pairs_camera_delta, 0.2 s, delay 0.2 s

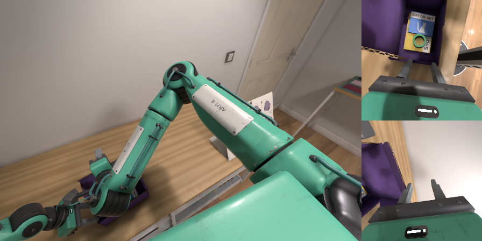R -293 138 516, -55 -31 77, -18 -86 -48, 50. L -363 381 571, 38 44 82, 57 58 -58, 50. Base. Head -23 45. Camera 749, 0 -71 -70

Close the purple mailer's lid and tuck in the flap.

R: position x=-18 y=-16 z=+19 rotation rx=+0.1 ry=-0.1 rz=+0.0 | L: position x=-1 y=+11 z=+10 rotation rx=-0.8 ry=-0.7 rz=+0.7 grip=+1 | base forward=+0 left=+0 turn_left=+0.0 | head pan=+0.1 tilt=+0.0
